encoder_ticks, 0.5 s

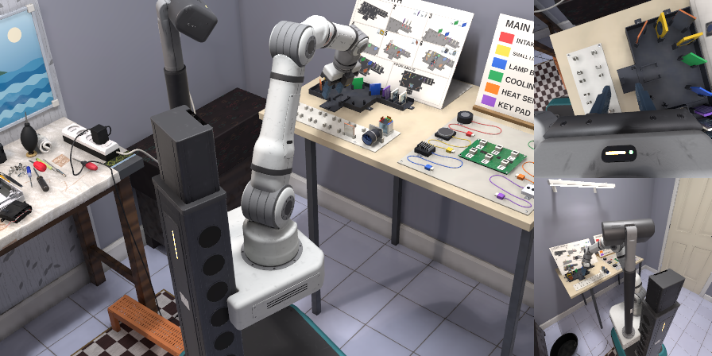R joints -27 19 99 28 55 -81, 508 318 871, -2 43 -90, 100 5 0, 44. Torso joints 273. Base. Camera -692 -1308 1968, 41 71 -57, 84 -54 -7
1741,2260,3179,2368,2671,1132,44,273,0,0,2048

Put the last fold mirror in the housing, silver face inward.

1758,2118,3366,2273,2495,1532,44,273,0,0,2048
